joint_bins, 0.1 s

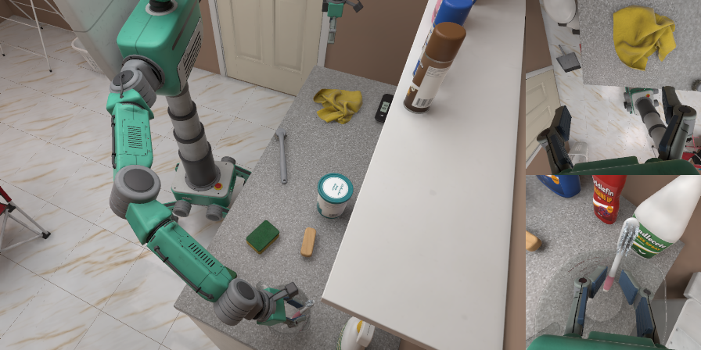R joints 104 71 48 47 -26 -47 -66, 573 -778 114, 66 17 -74, 26 -97 0, 21. L joints 139 -5 4 78 1 -61 6, 594 218 258, 0 0 -100, 0 -100 0, 116. Torso joints 415. Base. Camera 543 -991 1029, -11 56 -82, 99 16 -3

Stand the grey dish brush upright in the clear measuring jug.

128 128 128 128 128 128 128 47 128 128 128 128 128 128 128 255 128 128 128 128
